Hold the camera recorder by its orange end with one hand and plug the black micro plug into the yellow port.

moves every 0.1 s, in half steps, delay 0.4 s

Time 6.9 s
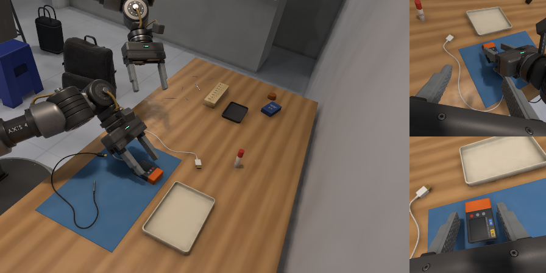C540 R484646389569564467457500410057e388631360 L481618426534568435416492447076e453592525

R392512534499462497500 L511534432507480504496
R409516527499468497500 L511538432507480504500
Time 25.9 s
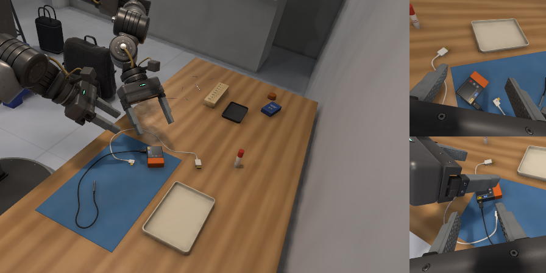C540 R464629404577562516520500402054e392611341 L488631405551564443425500434088e454591508

hold
hold
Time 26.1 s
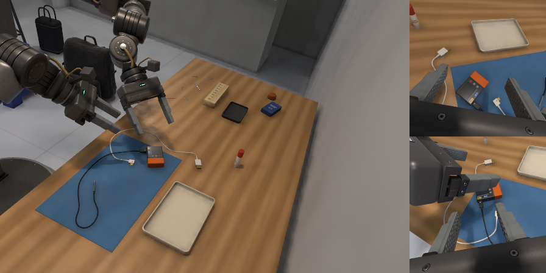C540 R463629404577562516520500402054e392611341 L488631405551564443425500434088e454591508

hold
hold
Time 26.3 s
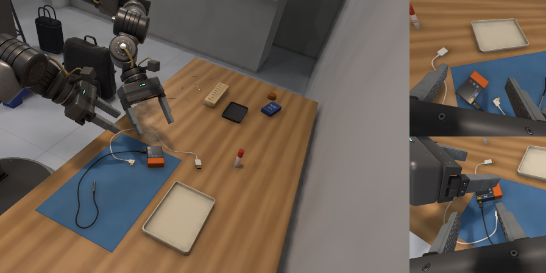C540 R463629404577562516520500402054e392611341 L488631405551564443425500434088e454591508

done
